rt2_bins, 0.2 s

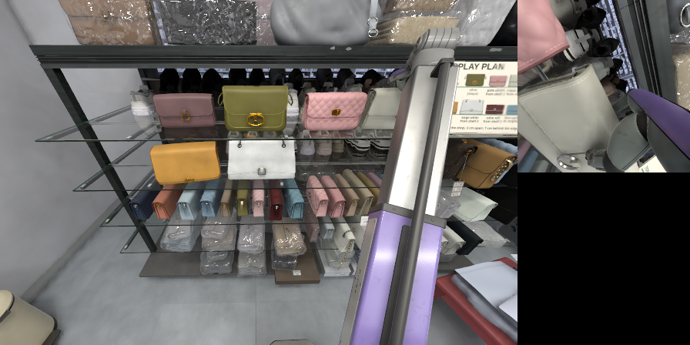R 720 -375 1230, 22 -49 -84, 97 -1 26, 49, tips 16 16 122, 20 81 124, 4 79 123, -13 79 119, -28 81 106. Base. Head -2 33. Camera 44 169 1347, 84 -3 -55, -3 -100 0

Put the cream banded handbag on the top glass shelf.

0 125 127 133 128 129 128 166 128 128 128 128 128 128 128 128 128 128 128 128 128 128 128 128 128 128 128 128
